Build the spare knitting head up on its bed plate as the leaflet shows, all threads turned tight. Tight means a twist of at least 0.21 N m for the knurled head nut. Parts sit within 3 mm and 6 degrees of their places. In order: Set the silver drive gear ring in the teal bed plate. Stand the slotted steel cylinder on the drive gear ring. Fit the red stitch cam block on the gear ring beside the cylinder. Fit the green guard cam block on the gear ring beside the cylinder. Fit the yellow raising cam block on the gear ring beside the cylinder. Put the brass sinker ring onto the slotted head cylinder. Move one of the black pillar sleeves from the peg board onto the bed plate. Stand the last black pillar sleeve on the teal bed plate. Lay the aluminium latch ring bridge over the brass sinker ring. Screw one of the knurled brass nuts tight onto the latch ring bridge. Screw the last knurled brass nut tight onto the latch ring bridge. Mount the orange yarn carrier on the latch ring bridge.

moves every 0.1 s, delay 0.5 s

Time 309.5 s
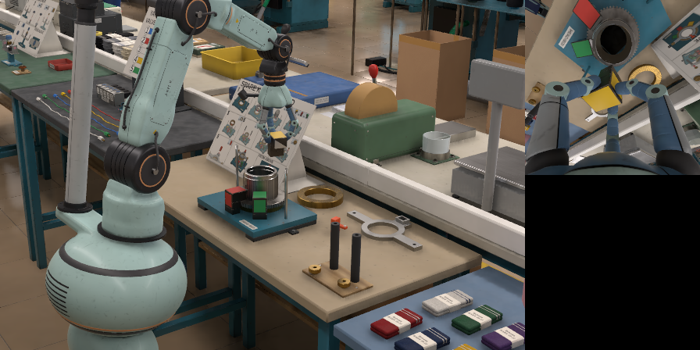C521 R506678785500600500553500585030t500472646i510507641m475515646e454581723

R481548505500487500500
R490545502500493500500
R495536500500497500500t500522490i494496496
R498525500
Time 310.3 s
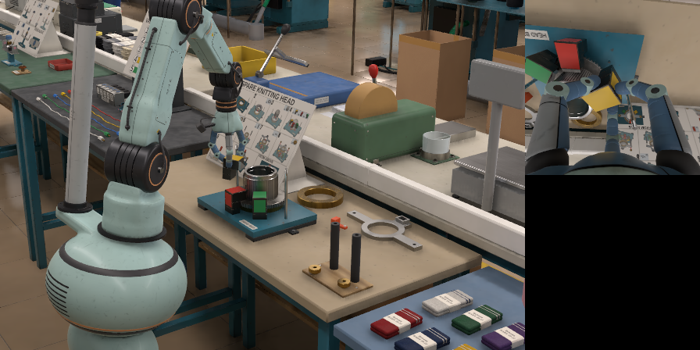C521 R477705795500600500484500599030t500472646i510506640m475514646e453585734

Ri495496497m522475483
hold
hold
hold
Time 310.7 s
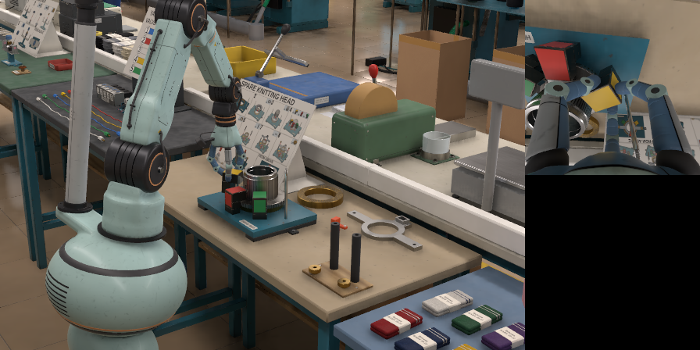C521 R476711795500600500484500599030t500472646i510506640m475514646e454587737

hold
R499498500
hold
hold
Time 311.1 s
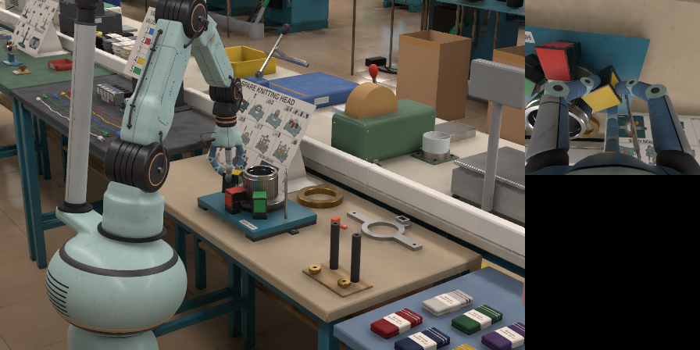C521 R477711795500600500484500599030t500471646i510506641m475514646e454587737

Rt499522490i496496497
hold
R500499499500500499500
R501504499499500496500
R501507499498499494500
R500507500498499496500
R499505500499500498500
R500504500
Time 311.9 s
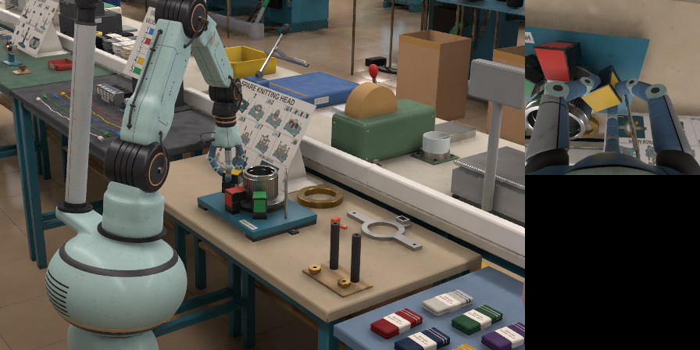C521 R476711794500600500483500599030t500471646i511506641m475514646e454587737

R500504499
hold
hold
Rt499522490i497496498
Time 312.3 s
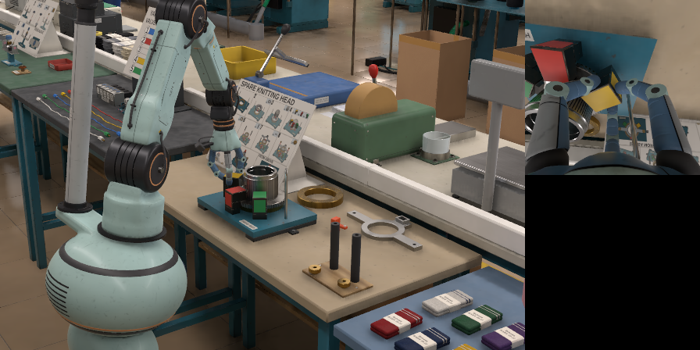C521 R477715794505600498483503598030t500471646i511506641m475514646e454588740

hold
R500498500
R500502500
R500504500
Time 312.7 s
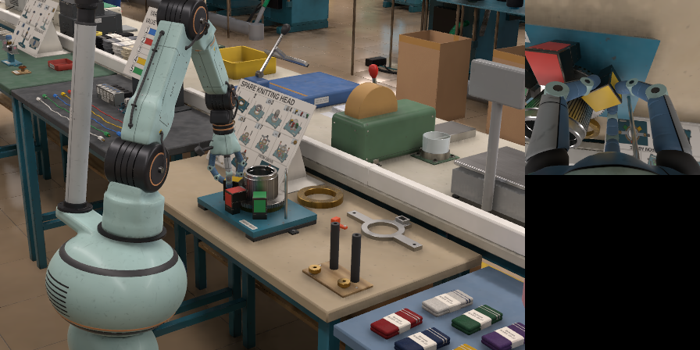C521 R477717794506600498483503598030t500471646i511506641m475514646e455589741

R500502500
hold
hold
R500503500t499512496i498498499m513489494
Rt500501500i499500500m501500500
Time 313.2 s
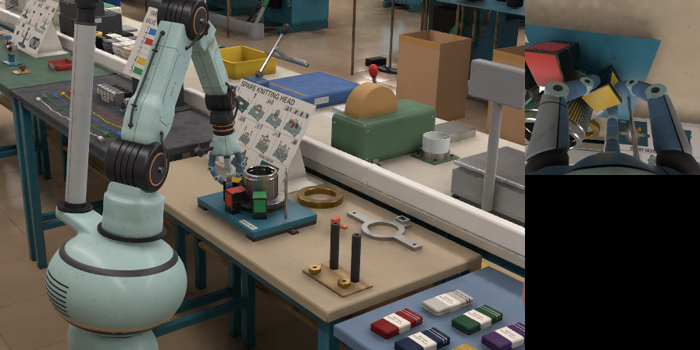C521 R477718794506600498483503598030t500471646i511506641m476514646e455589742

Rt500498500i502501500m498501500
Rt500496500i504502500m496501500
Rt500492500i514508503m493503500
Rt500492500i517510504m492504500
Rt500496500i514509504m496502500
Rt500501500i509505503m499500501
Rt500502500i505503502
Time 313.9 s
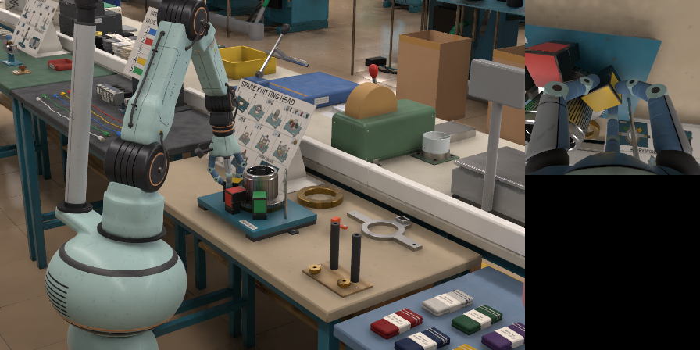C521 R477718794506600498483503598034t500469646i512507641m474516646e455590742

hold
Rm501500500
hold
hold
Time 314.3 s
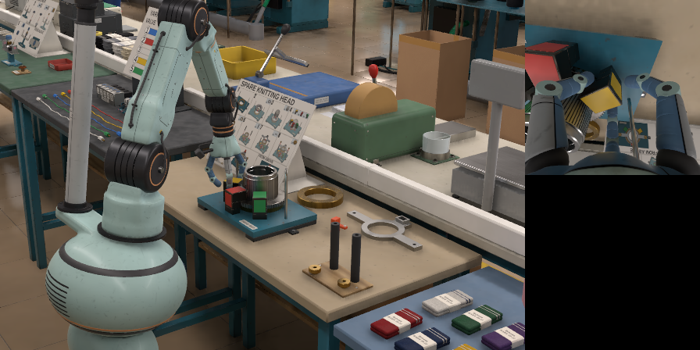C521 R477719794506600498483503598057t500462646i528516645m467519646e455590742

R500489500
R500477500t500494500i506503500m495503500
R502469499t500482500i516509500m485509500
R506466498t500471500i525515500m475514500
R514468497500499500500t500465500i531518500m469518500
R521472497500498501500t500467497i532518495m468518495
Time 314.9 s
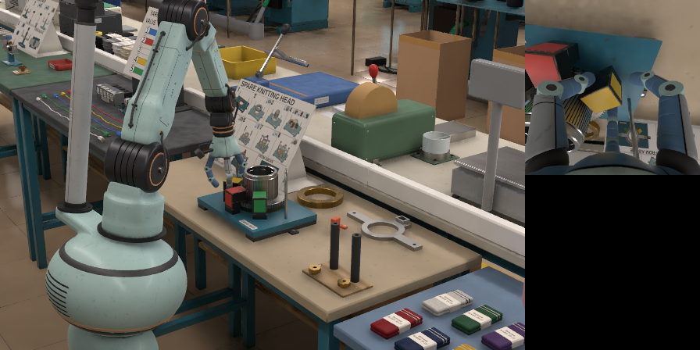C521 R477718794506600498483503598057t500463646i531518646m468518647e455589741

R526477496t500479496
R530482497499499501500t500489497
R534487498500498501500t500494498
R536491499500497500500
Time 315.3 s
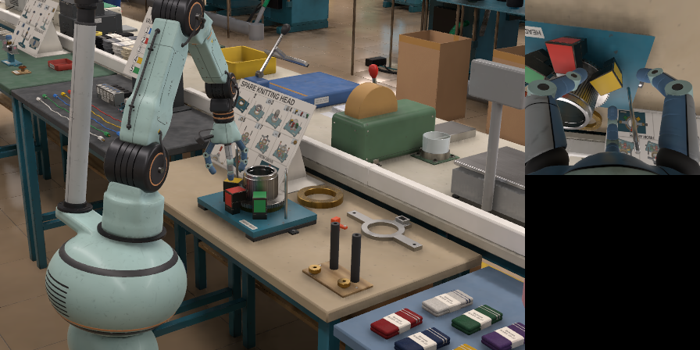C521 R480703794506600498482503598114t500434647i556532648m444532648e452584733

R536494501500498500500
R535496503500498500500t500501500
R536499505500498500500
R536501507500498501500
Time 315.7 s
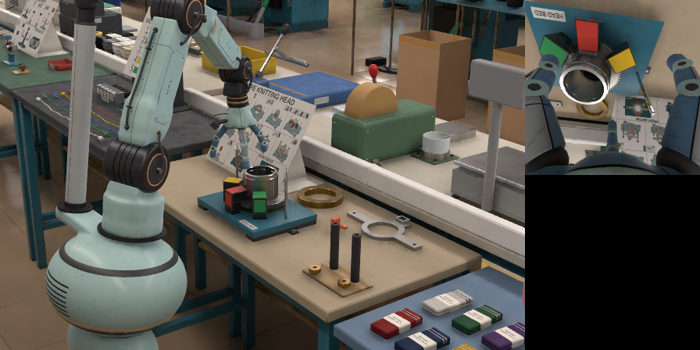C521 R491695792504600498480503598142t500412644i576544643m424544643e455584730

R535504508500497501500
R534507510
R532509512501498500500
R532512513501498500500
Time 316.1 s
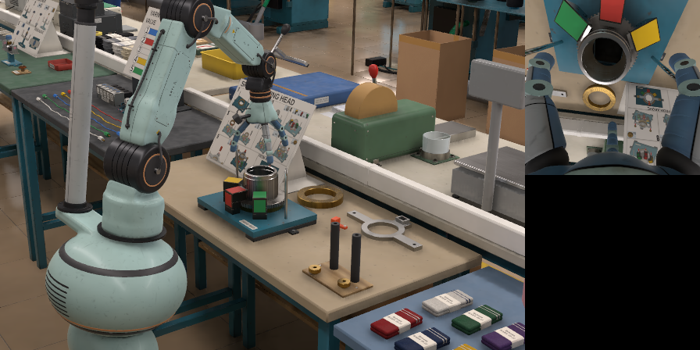C521 R508693794503600499476502597142t500411643i577544642m423544643e461587733

R530516513501498500500
R528519514500498500500
R525521515501498500500
R523523515501498500500
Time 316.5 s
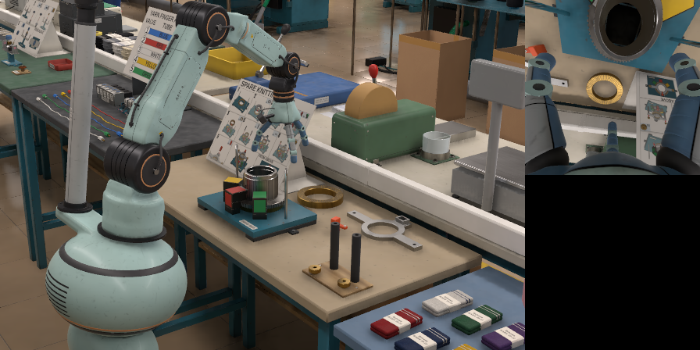C521 R522695797502600499473502596142t500411643i577544642m423544643e471595740

R521526513
R518528513501499500500
R515530512
R512532509
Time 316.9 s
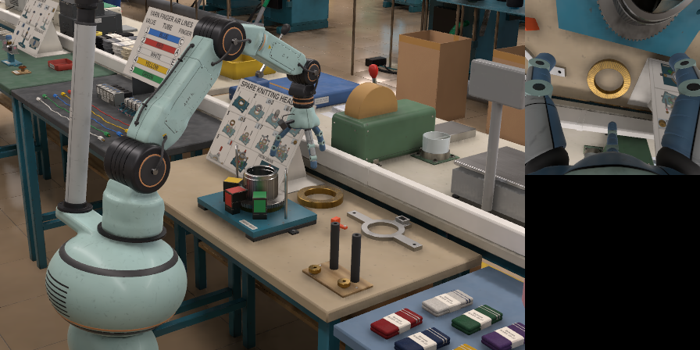C521 R534702803500600499470501595142t500411643i577544642m423544643e480607747

R508529506500499499500
R504522503
R501511501
hold
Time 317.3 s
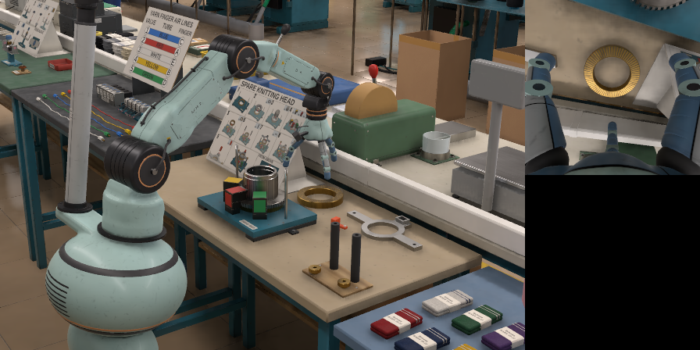C521 R543714809499600500468500595142t500411643i577544642m423544643e487620753

hold
hold
hold
R499506501
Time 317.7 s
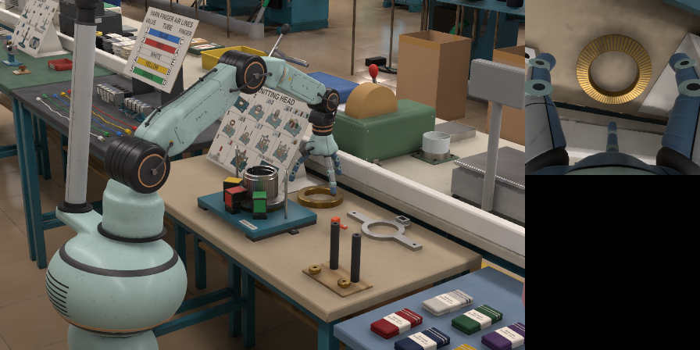C521 R546725812500600500467500594142t500411643i577544642m423544643e490627755

R498513502501500501500t500503502i497499502m502499502
R498517502t500507503i494497503m507496503
R499518501500500500500t500503501i498499502m502499502
R499517500t500507502i493496503m509495504
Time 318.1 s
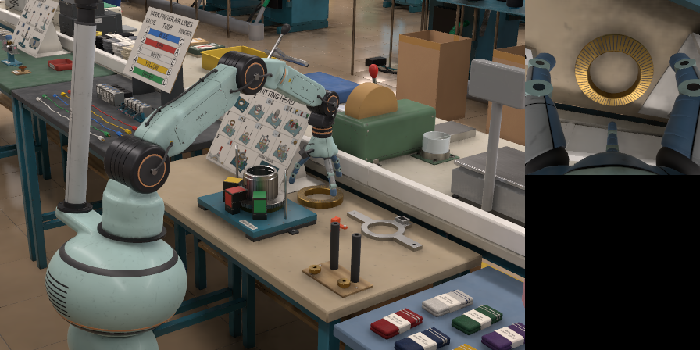C521 R546725812500600500467500594142t500411643i577544642m423544643e490627755

R500512500t500498499i501501500m498501499
R500506500
Rm496503498
hold
